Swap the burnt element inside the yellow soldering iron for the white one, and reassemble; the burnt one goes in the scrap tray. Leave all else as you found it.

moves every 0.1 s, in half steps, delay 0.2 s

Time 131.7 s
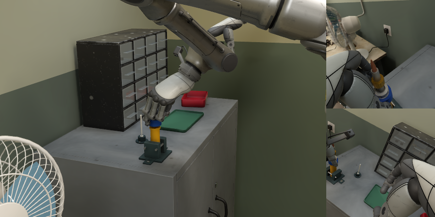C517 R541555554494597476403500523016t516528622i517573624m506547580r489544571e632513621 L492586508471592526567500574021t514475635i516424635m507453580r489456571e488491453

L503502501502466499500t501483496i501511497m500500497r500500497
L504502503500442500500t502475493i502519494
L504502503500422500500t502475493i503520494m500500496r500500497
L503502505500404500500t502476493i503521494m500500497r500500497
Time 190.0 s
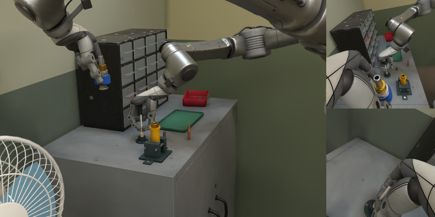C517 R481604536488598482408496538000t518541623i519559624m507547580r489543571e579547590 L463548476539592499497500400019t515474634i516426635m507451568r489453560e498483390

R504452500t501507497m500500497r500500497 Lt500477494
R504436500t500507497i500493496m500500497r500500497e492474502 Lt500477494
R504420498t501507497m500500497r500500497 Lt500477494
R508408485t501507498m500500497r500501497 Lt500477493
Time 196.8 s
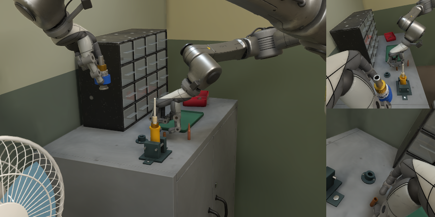C517 R499609539489598483407496538009t517533622i518569624m507547580r489544571e592550599 L463548476539592499497500400019t515474634i516426635m507451568r489453560e498483390

Rt501505500i501495500 Lt498477493
Rt501505500i500495500 Lt498477493
Rt501505500i500495500 Lt498477493
Rt501505500i500495500 Lt498477493
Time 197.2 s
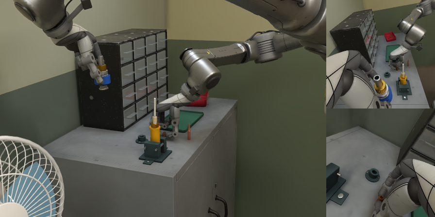C517 R499611538489598483407496538001t518539622i519564624m507547580r489544571e591552598 L463548476539592499497500400019t515474634i516426635m507451568r489453560e497483390

Rt500502499i500497498 Lt498477493
R503490501t500504498i501495497m500500498r500500498 Lt498477493
R503478501t501507496i502492495m500500496r500500497 Lt498477494
R502456499t500507497r500500497 Lt498477494
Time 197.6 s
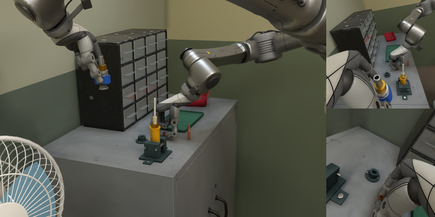C517 R499610538489598483407496538000t518541622i519562624m507547579r489544570e591551598 L463548476539592499497500400019t515474634i516426635m507451568r489453560e497483390

R502434499501500502500t500508497m500500497r500500497 Lt498477494
R504412498t500507498m500500497r500500497 Lt498477493
R502396495t501507498m500500497r500500497 Lt498477493
R500392482501500502500t501507498m500500497r500501497 Lt498477493
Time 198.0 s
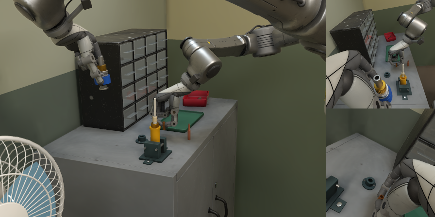C517 R499600538488598483408495538000t518541622i520561623m507548575r489544567e590547600 L463548476539592499497500400019t515474634i516426635m507451568r489453560e497483390

R496392469t501507498m500500497r500501497e468448489 Lt498477493
R493398450 Lt498477493
R491408435501500502500t501507497m500500497r500501497 Lt498477494
R488420421 Lt498477494
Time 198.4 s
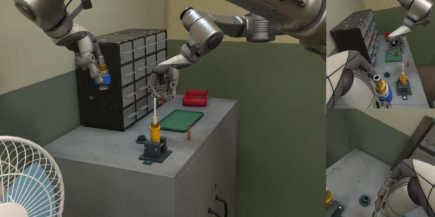C517 R498577533487598483408494538000t518541622i520561623m507548571r489545563e586534600 L463548476539592499497500400019t515474634i516426635m507451568r489453560e498483390

R487434413 Lt498477494
R488462417t501507498m500501498r500501499 Lt498477493
R490494429501500502500 Lt498477493
R494516456e473520462 Lt498477493
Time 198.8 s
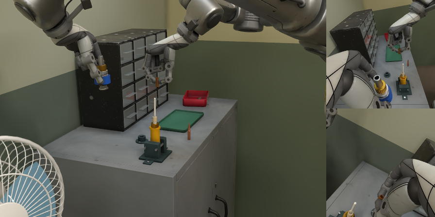C517 R494561514486598484408493538000t518541622i520561623m507548569r489546560e571522587 L463548476539592499497500400019t515474634i516426635m507451568r489453560e498483390

R500524482e490526485 Lt498477493
R504520498 Lt498477493
Lt498477494
Lt498477494
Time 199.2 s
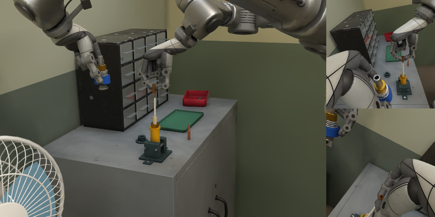C517 R493565508486598484408493538000t518541622i520561623m507549567r489547560e567525582 L463548476539592499497500400019t515474634i516426635m507451568r489453560e497482390

Lt498477494
Lt498477493
R503500501 Lt498477493
R504508503 Lt498477493
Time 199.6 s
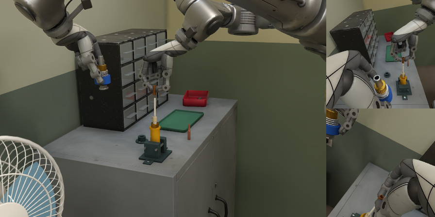C517 R493565508485598484408492538000t518541622i520561623m507549567r489547560e567525582 L463548476539592499497500400019t515474634i516426635m507451568r489453560e498482390

R504514505497500499500 Lt498477493
R504516503 Lt498477493
R503520501 Lt498477494
R503530501499500498500 Lt498477494
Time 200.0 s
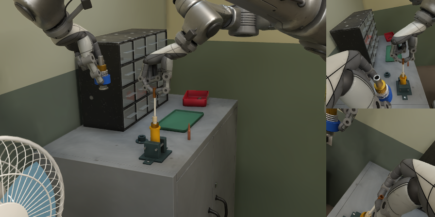C517 R493568508486598483408493538000t518541622i520561623m507549567r489547560e568527583 L463548476539592499497500400019t515474634i516426635m507451568r489453560e497483390

R501540502 Lt498477494
R501544502498500496500 Lt498477493
R501540502 Lt498477493
R501532502499500498500 Lt498477493
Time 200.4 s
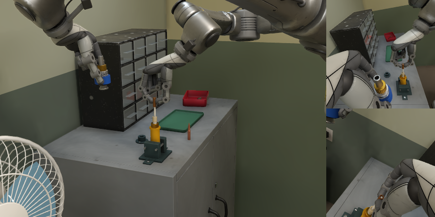C517 R493576508488598482408495538000t518541622i520561623m507549567r489547560e569532583 L463548476539592499497500400019t515474634i516426635m507451568r489453560e497483390

R501518502 Lt498477493
R501506502 Lt498477493
Lt498477494
Lt498477494
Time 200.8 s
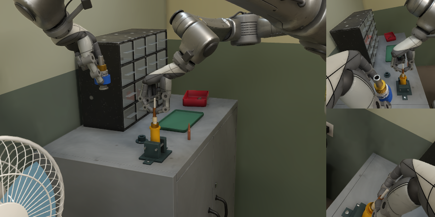C517 R492581509489598482408496538000t518541622i520560623m507549567r489547560e569534582 L463548476539592499497500400019t515474634i516426635m507451568r489453560e497483390

Lt498477494
Rt500505498i500496499 Lt498477493
Rt500501500i500499500 Lt498477493
Rt500499500i500501500 Lt498477493
R503498501 Lt497477493
Ri500501500 Lt497477493
Rt500499500i500501500 Lt497477494
Rt500497500i500504500 Lt497477494
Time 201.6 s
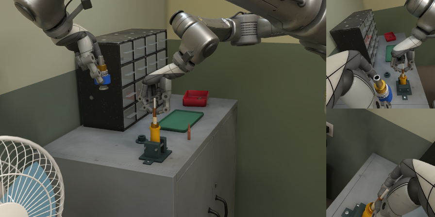C517 R492581509489598482408496538000t518539622i519562623m507549567r489547560e569534582 L463548476539592499497500400019t515474634i516426635m507451568r489453560e497483390

Rt499492500i499508500m500499505r500498504 Lt497477493
Rt498489500i498510500m500498508r500499505 Lt497477493
Rt498489500i498511500m500499509r500499507 Lt497477493
Rt499491500i499509500m500500507r500499506 Lt497477493
Ri499506500r500499505 Lt497477493
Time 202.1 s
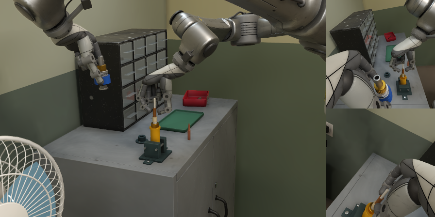C517 R492581509489598482408496538013t516530622i518571623m507547574r489545564e569534582 L463548476539592499497500400019t515474634i516426635m507451568r489453560e497483390

Rm500500503r500499504 Lt497477493
Lt497477494
Lt497477494
Lt497477493
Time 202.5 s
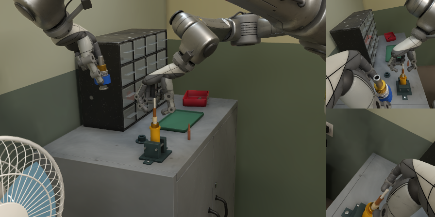C517 R492581509489598482408496538024t515523622i517579623m507547580r489544571e569534582 L463548476539592499497500400019t515474634i516426635m507451568r489453560e497482390

R503494501 Lt497477493
R503484501 Lt497477493
R504470500 Lt497477493
R504454500e495480498 Lt497477493
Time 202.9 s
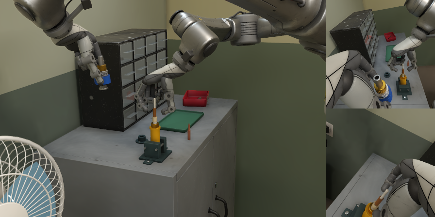C517 R492580509489598482408496538024t515523622i517579623m507547580r489544571e569533582 L463548476539592499497500400019t515474634i516426635m507451568r489453560e497483390

R506442504e496474502 Lt497477494
R516438515e508474516 Lt497477494
R530450530 Lt497477493
R546496549 Lt497477493
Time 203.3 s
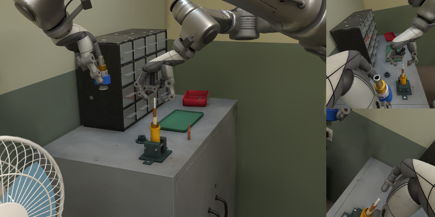C517 R493571509489598482408496538024t515523622i517579623m507547580r489544571e568529583 L463548476539592499497500400019t515474634i516426635m507451568r489453560e498483390

R556536564 Lt497477493
R558550570 Lt497477493
R558550570 Lt497477493
R559550567 Lt497477494
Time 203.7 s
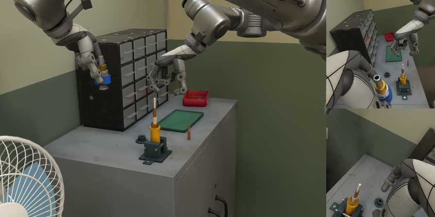C517 R504573523488598482408496538024t515523622i517579623m507547580r489544571e580530596 L463548476539592499497500400019t515474634i516426635m507451568r489453560e497482390

R557552563e577536549 Lt497477494
R550554558 Lt497477494
R541558549501500502500 Lt497477493
R529558533 Lt497477493
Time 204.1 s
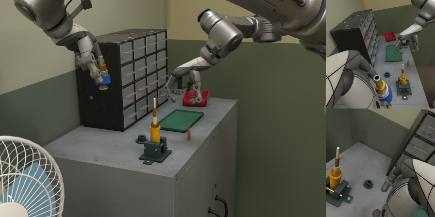C517 R515585536488598482408496538024t515523622i517579623m507547580r489544571e597537607 L463548476539592499497500400019t515474634i516427635m507451568r489453560e497482390

R518552518 Lt497477493
R508538507 Lt497477493
R504524503 Lt497477493
R504512500 Lt497477493
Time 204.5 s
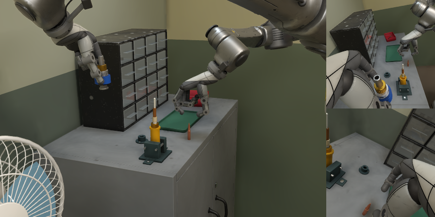C517 R519595541488598482408495538024t515523622i517579623m507547580r489544571e603542609 L463548476539592499497500400019t515474634i516426635m507451568r489453560e497483390

Lt497477494
Lt497477494
Lt497477493
R502500499t500503500i500498500 Lt497477493
R500510496t501505500i501495500 Lt497477493
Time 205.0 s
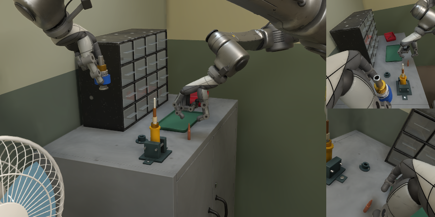C517 R519598541488598482408495538024t515523622i517579623m507547580r489544571e604544609 L463548476539592499497500400019t515474634i516427635m507451568r489453560e497482390

R499522494t501505500 Lt497477493
R499532494t501505500i501495500 Lt497477494
R499534494500500500500t501505500i500495500 Lt497477494
R499530494t501505500i500495500 Lt497477493
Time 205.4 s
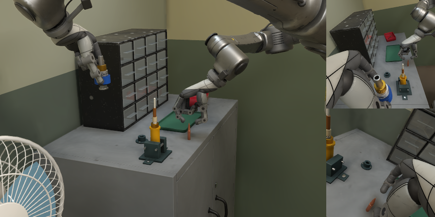C517 R518602540488598482408495538016t516528622i518574623m507547580r489544571e604547608 L463548476539592499497500400019t515474634i516426635m507451568r489453560e497482390

R501526493t501505500i500495500 Lt497477493
R502518495t501505500i501495500 Lt497477493
R501510497t501505500i501495500 Lt497477493
Rt501505500i501495500 Lt497477494
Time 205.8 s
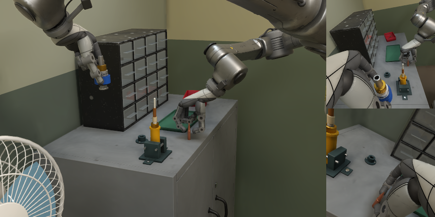C517 R518608539488598482408496538008t517534622i518568624m507547580r489544571e603550606 L463548476539592499497500400019t515474634i516426635m507451568r489453560e497482390

Rt501505500i500495500 Lt497477494
Rt501505500i500495500 Lt497477493
Rt501505500i500495500 Lt497477493
Rt500502499i500498499 Lt497477493
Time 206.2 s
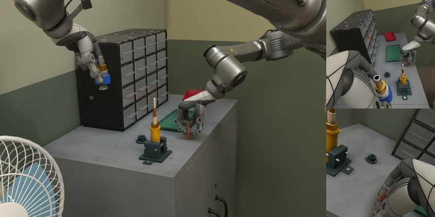C517 R518609538488598482408496538000t518540622i519562624m507547580r489544571e603551606 L463548476539592499497500400019t515474634i516427635m507451568r489453560e497482390

R503496501t500504498i501495497m500500498r500500498 Lt497477493
R503486501t501507496i502493495m500500496r500500497 Lt497477493
R503470501t500507497r500500497 Lt497477494
R504450498t500508498i501493497m500500497r500500497 Lt497477494
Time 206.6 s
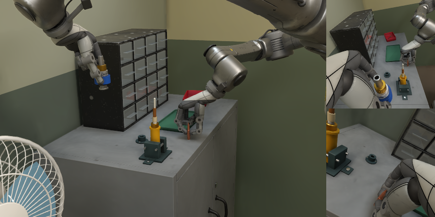C517 R518608538488598482408496538000t518541622i519561623m507547578r489544569e603550606 L463548476539592499497500400019t515474634i516426635m507451568r489453560e497482390

R504430498t501507498m500500497r500500497 Lt497477493
R501412497t501507498m500500497r500500497 Lt497477493
R497400495t500507498m500500497r500501497 Lt497477493
R489398483t500507497m500500497r500501497e465446492 Lt497477493
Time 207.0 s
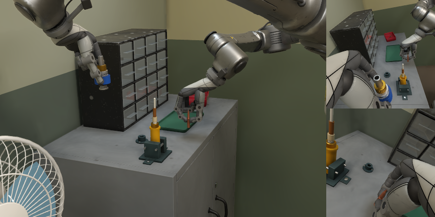C517 R518596538488598482408495538000t518541622i519561623m507547574r489544566e601545607 L463548476539592499497500400019t515474634i516426635m507451568r489453560e497482390

R479402470501500502500e453452481 Lt497477493
R465412455t500507497m500500497r500501497e438454468 Lt497477494
R455422444e431460458 Lt497477494
R452434437 Lt497477493
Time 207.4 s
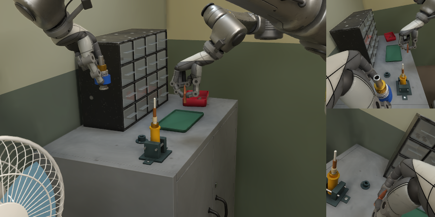C517 R512573532487598483408494538000t518542622i519561623m507547571r489545562e591530604 L463548476539592499497500400019t515474634i516426635m507451568r489453560e497483390

R447442432501500502500t500507498m500501498r500501499 Lt497477493
R444450430 Lt497477493
R447464432 Lt496477493
R457492443501500502500 Lt496477493
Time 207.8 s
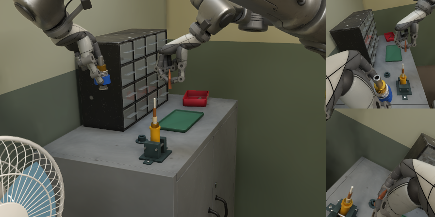C517 R500561518487598483408494538000t518541622i519561624m507548568r489546560e575522591 L463548476539592499497500400019t515474634i516426635m507451568r489453560e497482390

R471514459 Lt496477493
R486524480e484526477 Lt496477493
R498522496e497528493 Lt496477493
R505512502e501512502 Lt496477494
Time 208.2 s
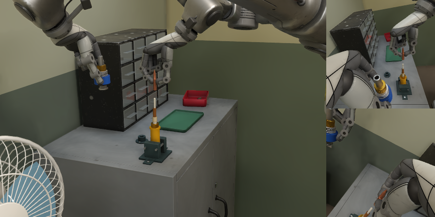C517 R493562508487598484408494538000t518541622i519561624m507548568r489546560e567522582 L463548476539592499497500400019t515474634i516426635m507451568r489453560e497482390

Re500502500 Lt496477494
Lt496477493
Lt496477493
R503500501t500507497 Lt496477493
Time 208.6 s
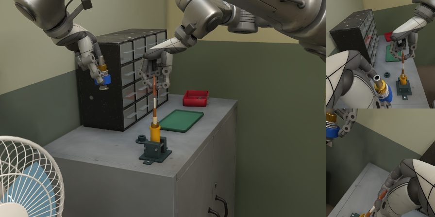C517 R493563508486598484408493538000t518541622i519561624m507548568r489546560e567523582 L463548476539592499497500400019t515474634i516427635m507451568r489453560e498482390

R503504501497500504500 Lt496477493
R504512503496500506500t500507497 Lt496477493
R505516502t500507498 Lt496477493
R504516500t500507498 Lt496477493
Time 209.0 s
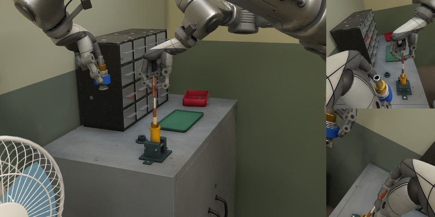C517 R493565508484597482408492538000t518542622i519561624m507548568r489546560e568525583 L463548476539592499497500400019t515474634i516426635m507451568r489453560e497483390

R502522499497500499500t500507498 Lt496477493
R501528502t500507497 Lt496477493
R499526503498500496500t500507497 Lt496477493
R501520502t500507497 Lt496477493
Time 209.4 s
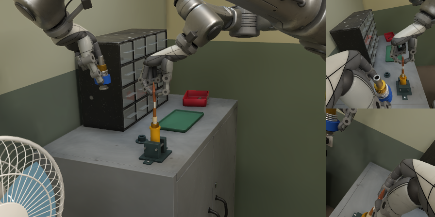C517 R492569508484597481408493538000t518541622i519561624m507548568r489546560e569527583 L463548476539592499497500400019t515474634i516426635m507451568r489453560e497483390

R501510502t500507498 Lt496477493
R503502501t500507498 Lt496477493
Rt500507498 Lt496477494
R503500501t500507497 Lt496477494
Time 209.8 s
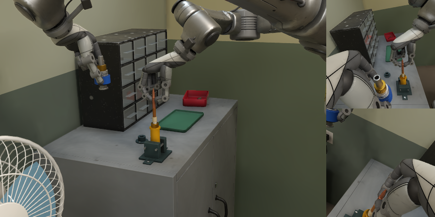C517 R492573508486597481408494538000t518541622i519561623m507548568r489546560e569530583 L463548476539592499497500400019t515474634i516426635m507451568r489453560e497483390

Rt500506498i501494497 Lt496477493
Rt500503499i501497499 Lt496477493
R503498501t500500501i500501500 Lt496477493
Rt500499500 Lt496477493
Rt500499500 Lt496477493
Rt500499500i500501500 Lt496477493
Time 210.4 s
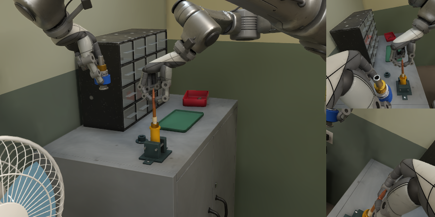C517 R492573509486597481408494538000t518539622i519562624m507548568r489546560e569530583 L463548476539592499497500400019t515474634i516427635m507451568r489453560e497483390

Rt500498500i500502500 Lt496477493
Rt499493500i499506500m500499503r500499502 Lt496477493
Rt498489500i498509500m500499506r500499505 Lt496477493
Ri499509500m499499509r500499506 Lt496477493
Rr500499506 Lt496477493
Rm500500506r500499505 Lt496477493
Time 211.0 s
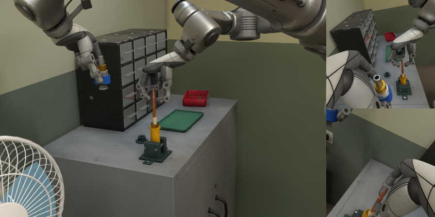C517 R492573509486597481408494538011t516531622i518570624m507547572r489545564e569530583 L463548476539592499497500400019t515474634i516426635m507451568r489453560e497483390

Rr500499504 Lt496477493
Rr500499503 Lt496477493
R504496500 Lt496477493
R506494508 Lt496477493
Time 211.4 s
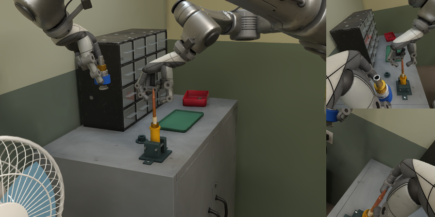C517 R492573508486597481408494538016t516528622i518574624m507547579r489544570e569530583 L463548476539592499497500400019t515474634i516426635m507451568r489453560e497483390

R511492519 Lt496477493
R520488537 L511496508t496477493
R528484553e536500542 L519494517t496477493
R545478560499498498500m500500501e547498551 L531490532500498500500t496477493
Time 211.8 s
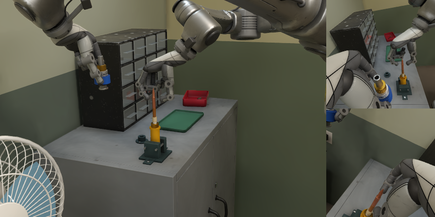C517 R493572511486597481408494538016t516528622i518574624m507547580r489543571e572529587 L463548476539592499497500400019t515474634i516427635m507451568r489453560e497482390

R563476561499496498500 L542488546500496500500t496477493
R574474553499494498500 L556488560500494500500t496477493
R581474547499492498500 L565486571500492500500t496477493e498480523
R576476541498492496500 L570484575501490502500t496477493e500470531
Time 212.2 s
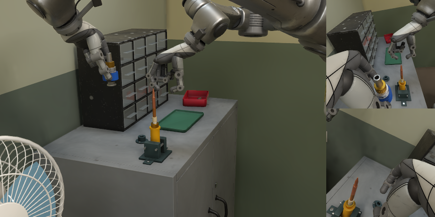C517 R503568524486597480407494537016t516528622i518574624m507547580r489543571e584527599 L469546484540592499499500400019t515474634i516427635m507451568r489453560e498480392

R564478536498494496500 L573486578501490502500t496477494
R552482535498494496500 L569498573500490500500t496477494
R546484535500494496500 L561516566502492499500t496477493
R542484537500494496500 L542542544t496477493e487496542
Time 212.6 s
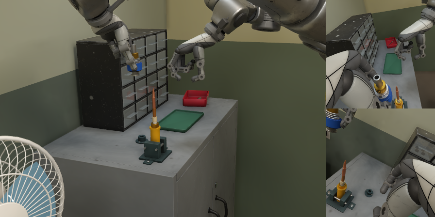C517 R518563532489597479405496532016t516528622i518574624m507547580r489543571e597524609 L484544501539592502506500400019t515474634i516427635m507451568r489453560e498474398

R542484535499494498500 L521560521t496477493e483510535
R542484535499494498500 L509564505t496477493e483520524
R542484535499494498500 L504562498t496477493
R542482535499496498500 L503560496t496477493
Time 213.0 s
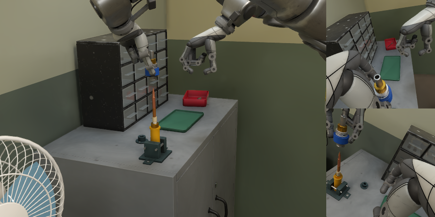C517 R527560540491597478404497528016t516528622i518574624m507547580r489543571e610521615 L491554509539592503508500400019t515474634i516427635m507451568r489453560e495475405

R542482535499496498500 L504558498t496477493
R542484535499496498500 L503558501t496477493
R542486535499496498500 L503556501t496477493e485524523
R535488530 L502546499t496477493
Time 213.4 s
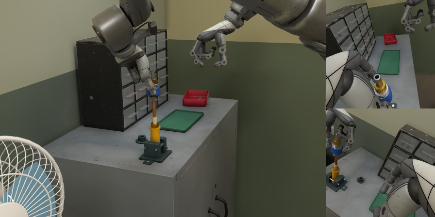C517 R535557547493597477403499525016t516528622i518574624m507547580r489543571e620519618 L491566509540592503508500400019t515474634i516427635m507451568r489453560e492479407

R526490521499498498500 L504532498t496477493
R514494511 L502514499t496477493
R505496502 L501504497t496477493
Lt496477493
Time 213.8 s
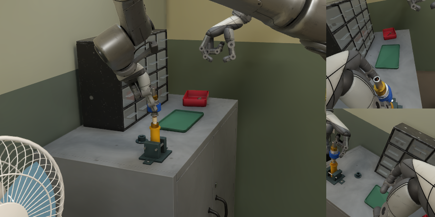C517 R542554554494597477403500523016t516528622i518574624m507547580r489543571e632517621 L492577509539592503508500400019t515474634i516427635m507451568r489453560e490484411

Lt496477493
Lt496477493
Lt496477493
Lt495477493
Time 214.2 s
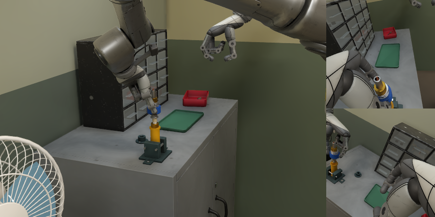C517 R542554554495597477403500523016t516528622i518574624m507547580r489543571e632517621 L491577509539592504508500400019t515474634i516427635m507451568r489453560e490484410

Lt495477493
L501496497t495477493
Lt495477493
Lt495477493
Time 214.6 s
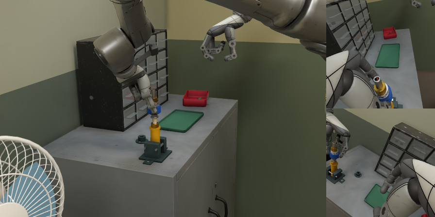C517 R542554554495597477403500523016t516528622i518574624m507547580r489543571e632517621 L491577509539592504508500400019t515474634i516427635m507451568r489453560e490484410

L504498498t495477493
L504502498t495477493
L504510498t495477493
L505516497t495477493
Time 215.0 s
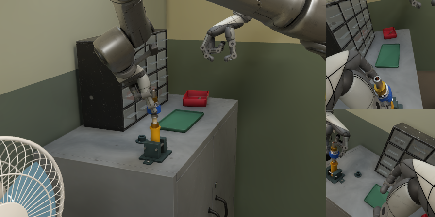C517 R542554554495597477403500523016t516528622i518574624m507547580r489543571e632517621 L491577509539592504508500400019t515474634i516427635m507451568r489453560e490484410

L505518497t495477493
L504518498t495477493
L502520499t495477493
L502520499t495477493
